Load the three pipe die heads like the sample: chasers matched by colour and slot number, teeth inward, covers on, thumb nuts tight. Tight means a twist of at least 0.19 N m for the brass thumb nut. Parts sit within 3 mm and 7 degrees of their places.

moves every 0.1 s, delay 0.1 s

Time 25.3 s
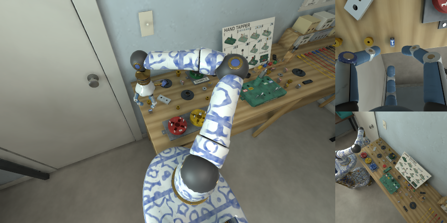C555 R471645362501600500476500403049t500467646i528516647m472516647e549574341 E478555

R500506500
hold
hold
R501505499
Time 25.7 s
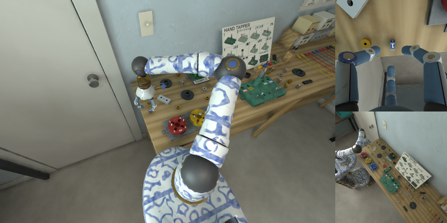C555 R471650362500600499478499402049t500467646i528516647m472516647e549576342 E478555

R502511498500501500500
R503514498500502500500
R502514499
R501514499e501508503
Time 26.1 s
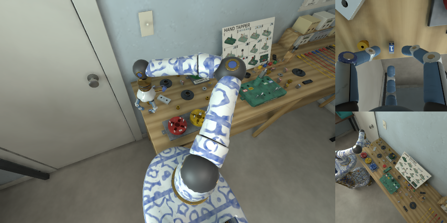C555 R471654361500600499477499403049t500467646i528516647m472516647e550577343 E478555

R500514500e500509504
R500512500e499506503
R500508500e499503502
R500504500e500502501
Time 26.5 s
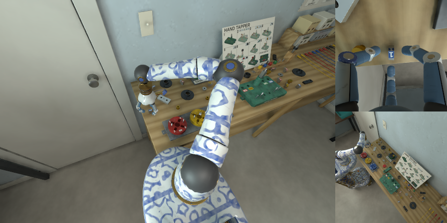C555 R472659361500600499476499403049t500467646i528516647m472516647e550580344 E478555

Re500501500
hold
hold
R501500500t500509500i492495500
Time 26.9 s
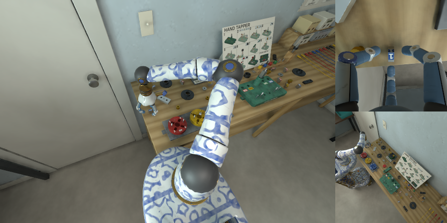C555 R471660361500600500476499403049t500467646i528516647m472516647e550580344 E478555

Rt500512502i491495501
Rt500513502i491495501
Rt500514500i490495500
hold
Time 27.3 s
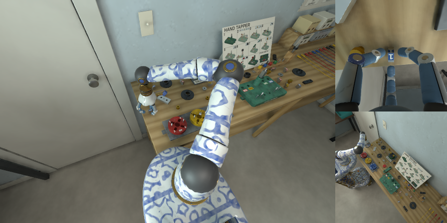C555 R472661361500600500476500403036t500478648i521512648m472516647e550580344 E478555

Ri495497499
hold
Rt500502499i498498499
Rt500503498i497497498
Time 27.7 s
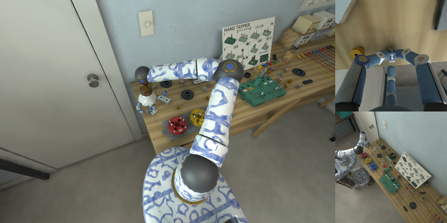C555 R472661361500600500476500403025t500487647i515509647m472516647e550580344 E478555

Rt500504497i496496497
Rt500504498i495495497
Rt500504498i495495497
R500497500i495494497
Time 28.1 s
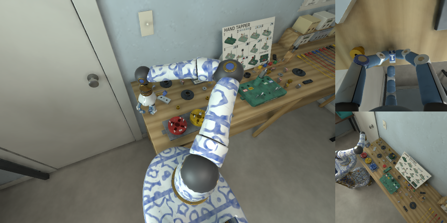C555 R472661361500600500476500403024t500488646i514508646m472516647e550580344 E478555

R500485500
R500470500500501500500
R503457499500506500500e504480489
R508452500500512500500e507478485
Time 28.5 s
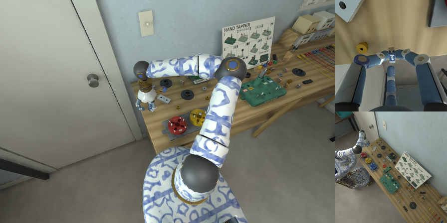C555 R472654361500600500476500403024t500488646i514508646m472516647e550577342 E478555

R516463501500524500500e511478482
R523479501500536500500e515479479
R529491502499545500500e517481477
R531497502499549501500e517481475
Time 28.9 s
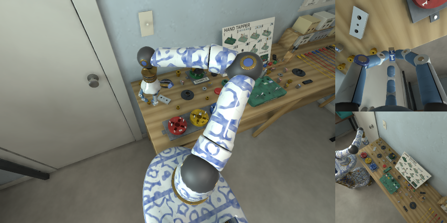C555 R480639362500600501438500422024t500488646i514508646m472516647e555568335 E478555

R532500502500549501500e515481474
R532500502500550500500e512481473
R532500502500550500500e509481473
R531499502500550500500
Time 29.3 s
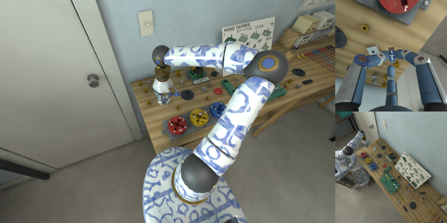C555 R493639363499600501401500484024t500488646i514508646m472516647e562559324 E478555

R532499502500549501500
R532500502500549501500
R532500502500550500500e498483476
R531499502500550500500e496484478
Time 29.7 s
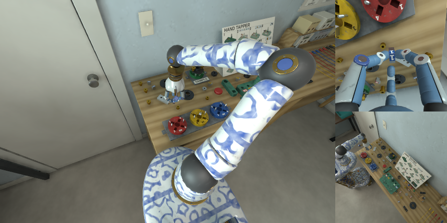C555 R507639364500600501416499555024t500488646i514508646m472516647e563551311 E478555

R531499502500549500500e493484479
R532499502500549500500e490485480
R532500502500550500500e489486483
R532500502501550500500e488487486
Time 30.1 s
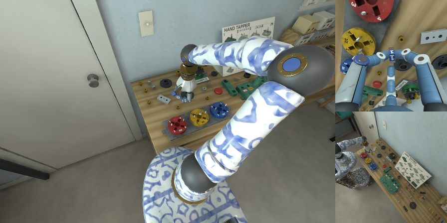C555 R520639365501600501475499597024t500488646i514508646m472516647e561544302 E478555

R531499502501549499500e487489488
R531499502500549499500e488491491
R531499502500550500500e489493494
R532500502501550500500e491494496
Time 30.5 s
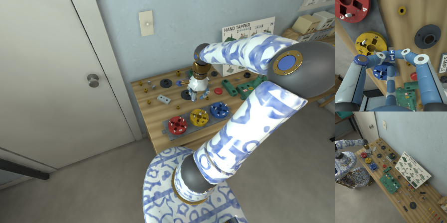C555 R534639366502600500547499588024t500488646i514508646m472516647e556539297 E478555

R532500502501549500500e493496498
R532499502500549500500e494498500
R532499502500550499500e496499501
R531500502500550499500e498500502
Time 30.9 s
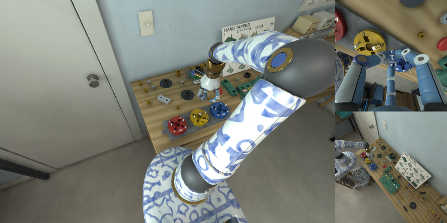C555 R547639367501600499594499533024t500488646i514508646m472516647e553538296 E478555

R531500502500550499500e500501503
R531499502500549500500e501502504
R532499502500549500500e502502504
R530500502500547499500e503503505
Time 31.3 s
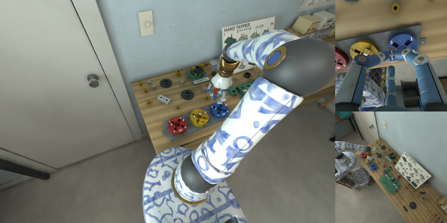C555 R559638368500600497595499469024t500488646i514508646m472516647e553538298 E478555

R524503501500539499500
R518506501501529499500
R511515501501517499500
R506522501500508500500
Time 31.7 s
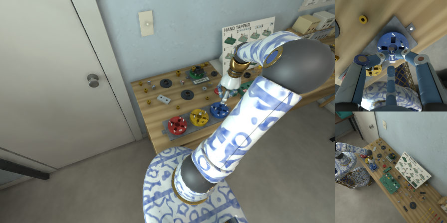C555 R570641369499600497560498420024t500488646i514508646m472516647e555540300 E478555

R502516500
hold
hold
hold
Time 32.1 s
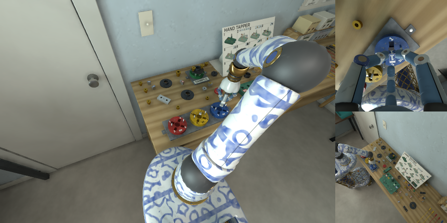C555 R571646369499600497557498418024t500488646i514508646m472516647e557542302 E478555

R500506501498501498500
R500511502496501498500
R499512502
R500511501499500499500
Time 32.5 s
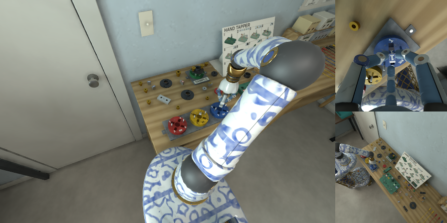C555 R571649369501600493556494417024t500488646i514508646m472516647e557543305 E478555

R500508500
R500505500
hold
hold
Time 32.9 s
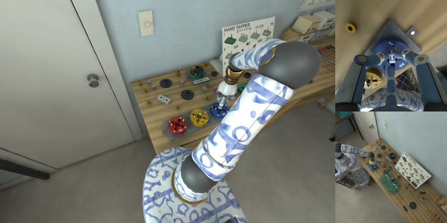C555 R571652369501600493556493417024t500488646i514508646m472516647e558544307 E478555

hold
R500501500
R500502501500500501500
R500502500
R500501499
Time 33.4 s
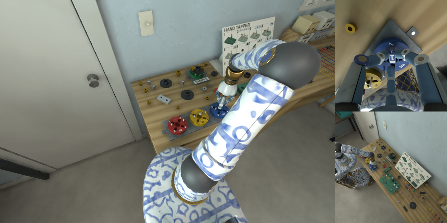C555 R571653370501600493556494417024t500488646i514508646m472516647e558545307 E478555

R499501499
hold
R500501500e504502500
R500501500
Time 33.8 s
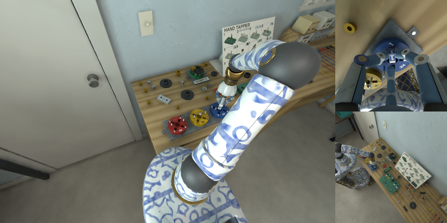C555 R571653369501600493556494417024t500488646i514508646m472516647e558545307 E478555

R500502500
R500502500
R500501500
hold
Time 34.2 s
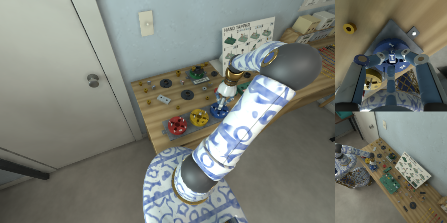C555 R571654369501600493556494417024t500488646i514508646m472516647e559546307 E478555

hold
R500503500
R500506500
R500505500
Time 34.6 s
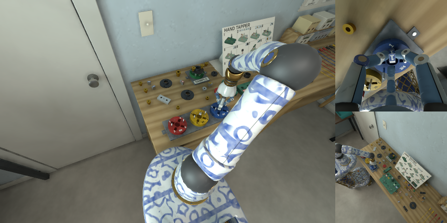C555 R571655369501600493556494417024t500488646i514508646m472516647e559546307 E478555

hold
hold
Rt500490500i506503500
Rt500488499i510506500
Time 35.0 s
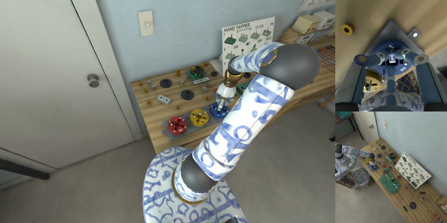C555 R571656369501600493556494417024t500488646i514508646m472516647e560546308 E478555

Rt500490497i508505499
Rt500492499i505503500
Rt500498501i500500501
Rt500500503i498499501
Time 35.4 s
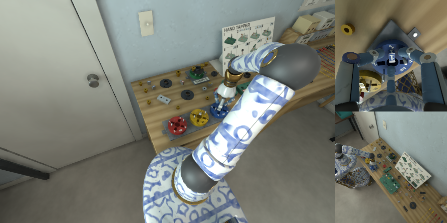C555 R571656369501600493556494417038t500476644i522512646m472516647e560546308 E478555

Rt500502502
Rt500502501
Rt500503501
Rt500503501
hold
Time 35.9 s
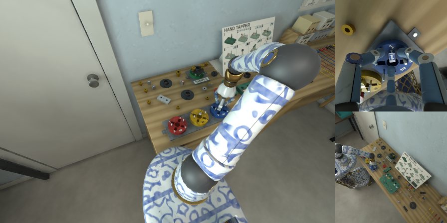C555 R571656369501600493556494417036t500477647i520511647m472516647e560546308 E478555

Rt500501500
R500499499t500498499m502499500
R500486499m504498500
R499472500499499500500m504498500
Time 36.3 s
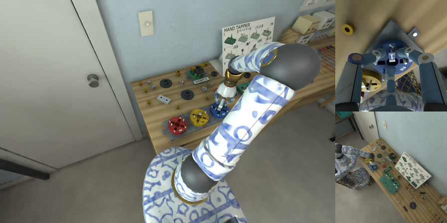C555 R571656369501600493556494417034t500479647i520511647m472516647e560546308 E478555

R494468503499492500500m504498500
R488472506499483500500m504498500
R479483510498471500500m504498500e497498500
R471494514498461500500t500502499i497498499m502499499e501503506
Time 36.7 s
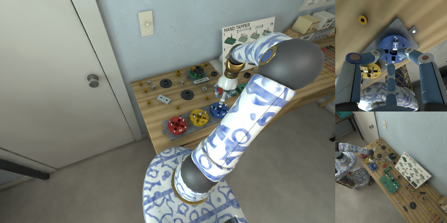C555 R567643371502600493570493428032t500477646i520511647m477513647e555542304 E478555

R467500517498454500500t500500501i501500500m502499500e500506511
R464501517498451500500t500500501i501500500e499507513
R464500516498451500500i501501500e499507513
R464500516498451499500m501499500e498507514
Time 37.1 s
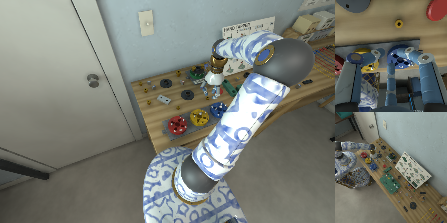C555 R553642378507599493599492489030t500477647i520511646m480512646e555544308 E478555

R464500517498450499500t500500499e498508515
R464500517498450499500e498508515
R465499517499450498500e497508515
R464499516499451498500e497509514
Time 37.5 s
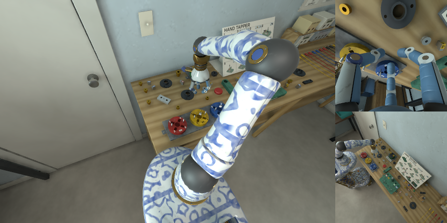C555 R538642385513599497580491559029t500478646i519511646m480511646e554547315 E478555

R464500516499451498500e498510514
R465500516500450498500e498510514
R465500516500450498500e499510514
R465500516500451498500e500512514
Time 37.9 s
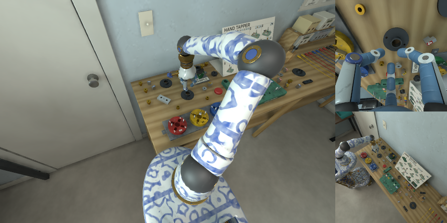C555 R523642392514599507519491598029t500477646i519511646m480511646e553551321 E478555

R465500516501451498500e500513514
R465500516502450499500e501515514
R465500516502450499500e502516515
R466500517502450499500e502519517
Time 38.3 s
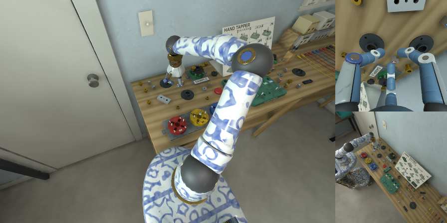C555 R509642398509598515456490589029t500477646i519511646m480511646e553557327 E478555

R466500517502450499500e501522518
R466500516502450499500e499524518
R466500516502450500500e497526520
R466500517502450501500e494528521
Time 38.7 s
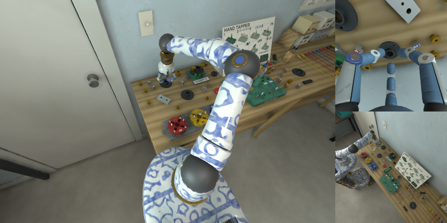C555 R492642406495598519404489527029t500477646i519511646m480511646e553566335 E478555

R466500518503450501500e488530522
R466501518503450501500e482531522
R466500517502451501500e473531523
R467501517502453501500e465529521
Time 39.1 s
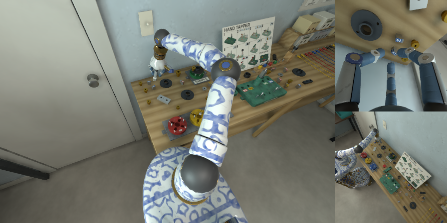C555 R477642413480597512411488455029t500477646i519511646m480511646e547579345 E478555

R472504514502460501500
R478507511502469501500
R487514506501481501500
R494522503501491501500
